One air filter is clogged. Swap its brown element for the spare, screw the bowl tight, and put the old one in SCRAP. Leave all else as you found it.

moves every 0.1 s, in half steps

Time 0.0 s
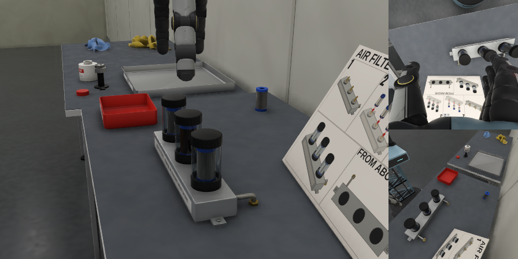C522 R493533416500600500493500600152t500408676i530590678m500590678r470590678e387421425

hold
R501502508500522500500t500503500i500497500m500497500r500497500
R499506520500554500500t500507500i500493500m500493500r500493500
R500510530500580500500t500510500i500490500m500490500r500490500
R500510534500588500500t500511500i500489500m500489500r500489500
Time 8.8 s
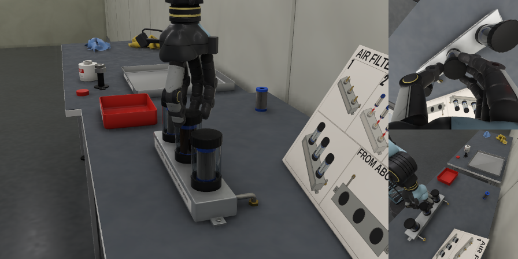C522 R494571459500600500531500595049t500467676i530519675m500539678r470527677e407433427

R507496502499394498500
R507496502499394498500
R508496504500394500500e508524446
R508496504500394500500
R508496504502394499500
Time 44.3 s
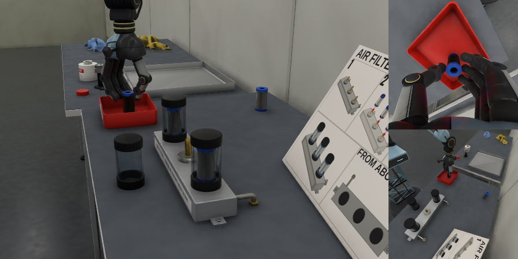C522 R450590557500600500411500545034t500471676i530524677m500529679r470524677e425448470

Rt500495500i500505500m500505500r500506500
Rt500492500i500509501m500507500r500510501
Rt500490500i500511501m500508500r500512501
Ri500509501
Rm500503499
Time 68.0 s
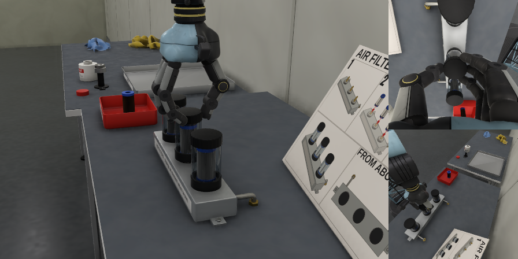C522 R496571460500600500403500477049t500468675i530523676m500540678r470524676e405431469

Rt500522493m500480496
Rt500511497i500497499m500490498r500497499
Rt500499500i500500501m500499500r500500501
Ri500501500m500501500r500501500
Rt500499500
Ri500501500m500501500r500501500
Rt500499500i500502500m500501500r500502500
Rt500495500i500507500m500505500r500507500
Rt500489500i500518501m500509500r500517501
Rt500488500i500522501m500509500r500521501
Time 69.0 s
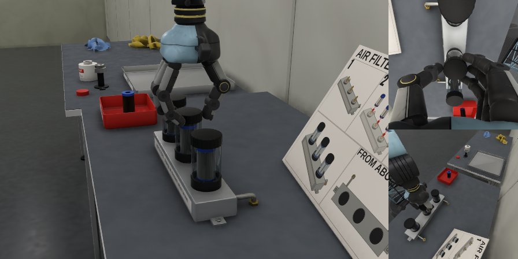C522 R496571460500600500403500476061t500462675i530531677m500546678r470532677e405431469

Rt500492500i500514501m500504499r500512501
Ri500505501m500500499r500504501
Rm500498500
R500498500500476500500m500497500
R497498499500436500500i500499500
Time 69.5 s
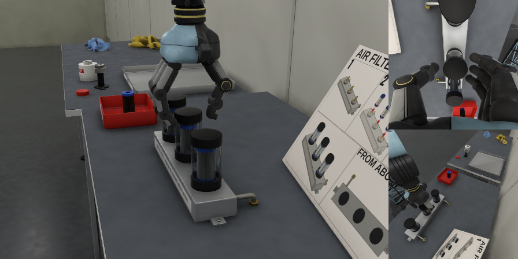C522 R496571460500600500404500472071t500454675i530544678m500549678r470544678e405431468

R497498499500406500500m500497500
R497498499500398500500m500497501
R498496501500400500500m500497500
R498496501500400500500m500497500
R497498499500400500500
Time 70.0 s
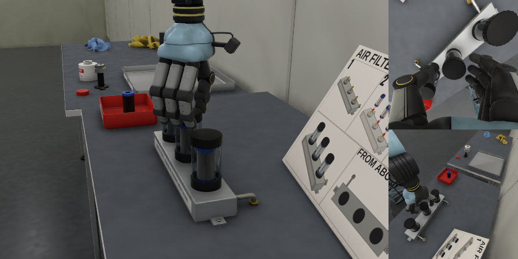C522 R495570460500600500458500409067t500454675i530544678m500545678r470544678e405430460

R497498499501400502500
R498498501503402501500
R500498500502402499500
R499500498500400500500e503500456
R500500500500400500500
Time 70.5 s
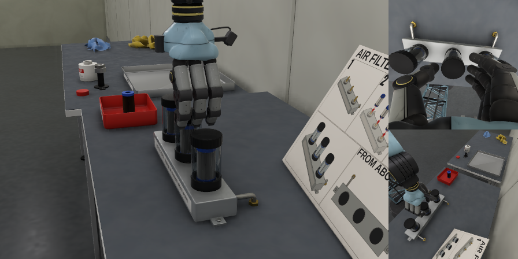C522 R495570460500600500542500409066t500454675i530544678m500544678r470544678e405429451

R500500500500400500500
R500500500502402499500
R500500500501402502500
R501500497501400502500
R500500500500398500500
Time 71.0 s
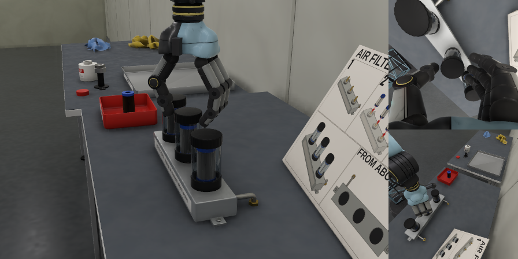C522 R495570460500600500596500474066t500454675i530544678m500544678r470544678e406430441

R498500501502398499500
R498500501500398500500
R500500500500396500500
R500500500500396500500e506512451
R500498500500396500500
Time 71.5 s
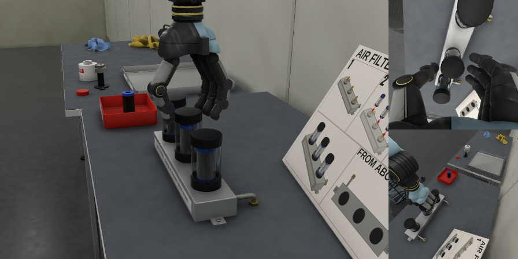C522 R495570460500600500580500559066t500454675i530544678m500544678r470544678e407432432

R501500497500396500500
R500500500500396500500
R500500500500396500500
R500500500501396502500
R500500500500396500500
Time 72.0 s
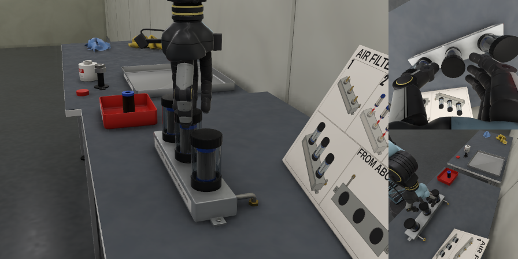C522 R495570460500600500502500600066t500454675i530544678m500544678r470544678e409436420

R500500500500396500500e508524446
R500500500500396500500
R499500498500398500500
R500500500500398500500
R498500501500396500500
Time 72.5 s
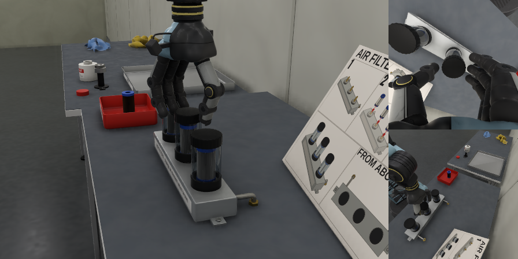C522 R495570459500600500423500564066t500454675i530544678m500544678r470544678e411442408

R502500499500398500500
R499502498500400500500e511538447
R500500500500400500500
R500500500500400500500
R500500500500426500500
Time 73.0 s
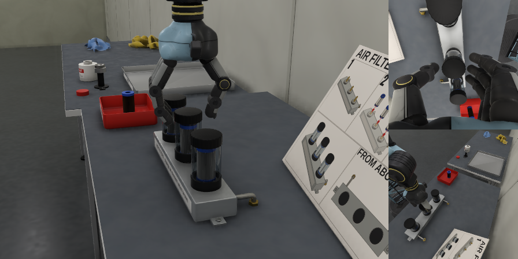C522 R495570459500600500402500480066t500454675i530544678m500544678r470544678e413451395

R501500502502462499500
R500500500
R500500500500500500500
hold
Rt500502501i500498500m500498500r500498500
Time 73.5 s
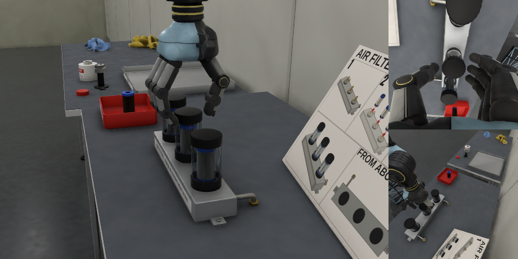C522 R495570459500600500407500464066t500454675i530544678m500544678r470544678e414452393

Rt500505501i500494500m500495500r500494500
Rt500509500i500491500m500491500r500491500
Rt500511500i500489500m500489500r500489500
Rt500512500i500488500m500488500r500488500
Rt500512500i500488500m500501500r500488500
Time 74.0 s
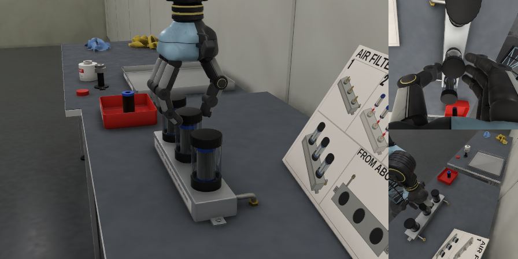C522 R495570459500600500406500465051t500463676i530533678m500537679r470532678e414452393

Rt500499500i500488500r500488500
Rt500506498i500500499m500494498r500499499
Rt500515495i500498498m500486497r500498498
Rt500523492i500496497m500483497r500496497
R500500500500510500500t500525492i500493498m500483497r500493498
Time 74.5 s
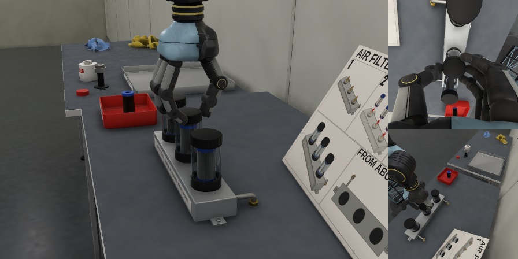C522 R495570459500600500406500465050t500465676i530524676m500538678r470525677e414452393

R498500501500542500500t500525492r500493498
R500502500500578500500t500525492i500494499m500480496r500492498
R499502498500598500500e491466541
R500502500500602500500i500494498
R500502500500602500500
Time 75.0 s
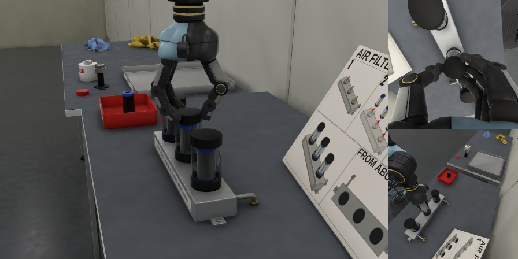C522 R495570459499600500403499525049t500466675i530523676m500539678r470524677e412446401

R498502501500602500500
R498502501499604498500
R498502501499606498500e490470548
R499502503500606500500
R501502502500606500500
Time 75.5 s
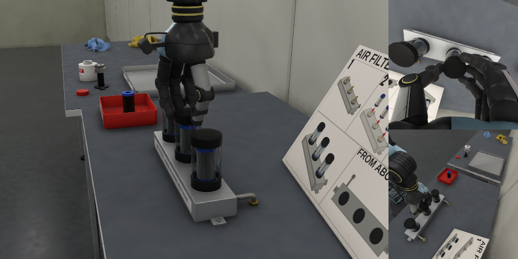C522 R495570459500600500460500592049t500466675i530522676m500539678r470524677e410439413

R501502502500604500500
R501502504500604500500
R501502504500606500500
R501502504498606501500
R501502504498606501500
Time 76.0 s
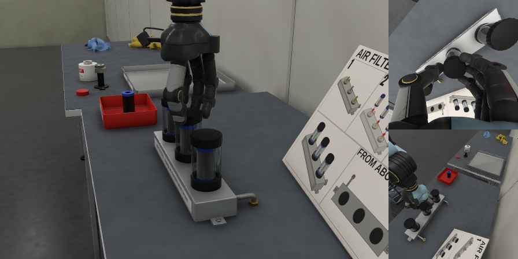C522 R494570459500600500548500588049t500466675i530522676m500539678r470523677e408433426

R503502503500604500500e496490542
R503502503500604500500
R503502503498604501500
R503502503498604501500r500494499
R505502502498602501500
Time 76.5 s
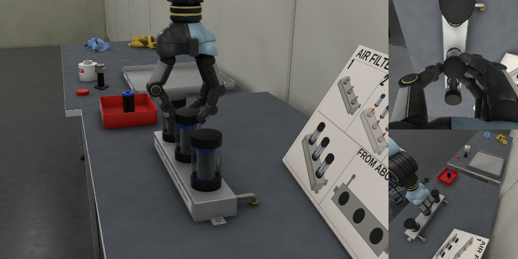C522 R494570460500600500598500517049t500466675i530522676m500539678r470523677e406430437

R505502502500600500500e500496536
R504502501500600500500
R504502501500602500500
R504502501498602501500
R504502501500600500500
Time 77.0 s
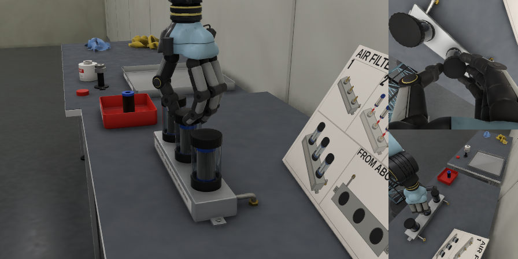C522 R494570460500600500576500436049t500466675i530522676m500539678r470524677e405429447

R506502498500600500500
R504502499500600500500e502502529
R504502499500602500500
R503502497500602500500
R503502497500600500500
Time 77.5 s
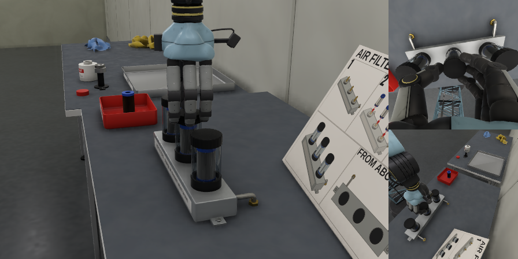C522 R495570461500600500500500400049t500466675i530522676m500539678r470524677e405429455

R503502497500600500500
R503502497500602500500
R501502497500604500500
R501502497499604498500
R501502497499604498500
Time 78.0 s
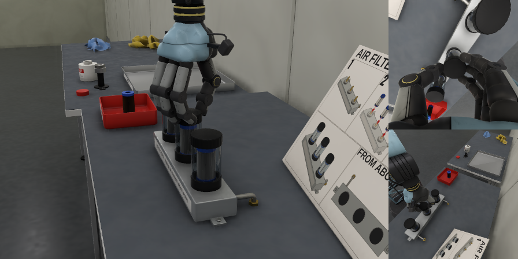C522 R496570460500600500422500437049t500467675i530522676m500539678r470524677e405430465

R499502498500594500500e501506532
R499502498500560500500
hold
hold
R500502500t500523493i500494498m500481496r500495499
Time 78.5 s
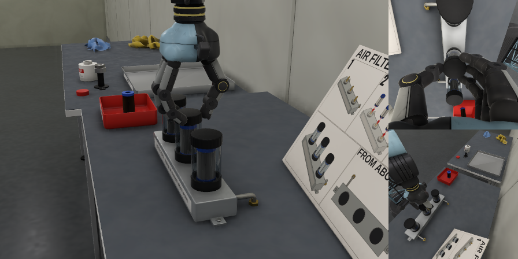C522 R496570460500600500403500477049t500467675i530522676m500539678r470524677e405431469

Rt500511497i500497499m500490498r500497499
Rt500499500i500500501m500499500r500499500
Ri500501500m500501500r500501500
Rt500499500
Ri500501500m500501500r500502500
Rt500499500i500502500m500501500r500502500
Rt500495500i500507500m500505500r500507500
Rt500490500i500518501m500509500r500516501
Rt500488500i500521501m500509500r500521500
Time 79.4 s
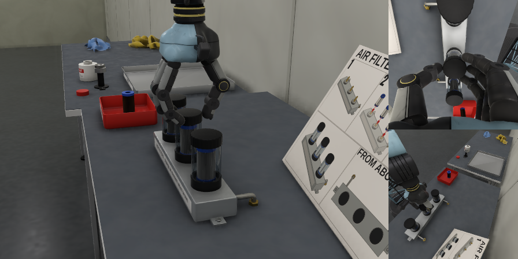C522 R496571460500600500403500477060t500461676i530530677m500545678r470531677e405431470

Rt500493500i500514501m500505499r500514500
Rt500497500i500506501m500501500r500506500
Rm500498500
R498500501500476500500m500497500
R497500499500440500500m500497500r500499500
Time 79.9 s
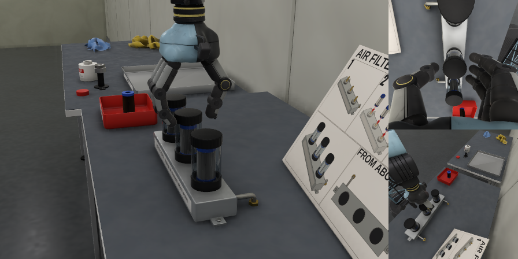C522 R496571460500600500404500472071t500454676i530544678m500548678r470544678e405431469

R497498499500410500500m500497500
R497498499500400500500m500497500
R498498501500400500500m500497500
R500500500500400500500
R500500500500400500500e503498456
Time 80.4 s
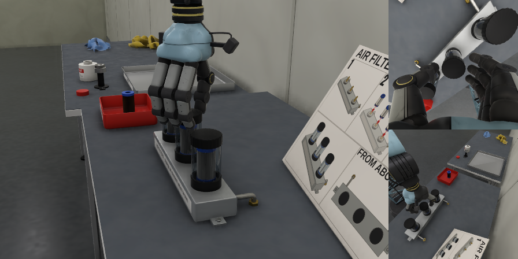C522 R495570460500600499456500410067t500454676i530544678m500544678r470544678e405429461

R500500500501400502500
R499500498503402501500
R500500500503402501500
R500500500502402499500
R500500500500400500500
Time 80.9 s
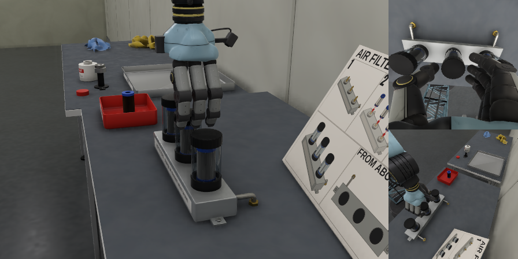C522 R495571460500600500540500408066t500454676i530544678m500544678r470544678e406429451

R500500500500400500500
R500500500500400500500
R500500500500400500500
R497500499500400500500
R500500500501400502500e505506454
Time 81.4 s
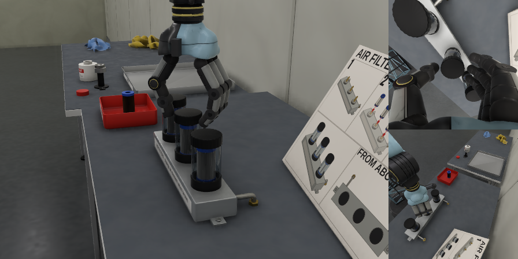C522 R495571460500600499593499464066t500454676i530544678m500544678r470544678e406430442

R500500500501400502500
R502500499503398501500
R498500501502396499500
R498500501500396500500
R499500498500396500500
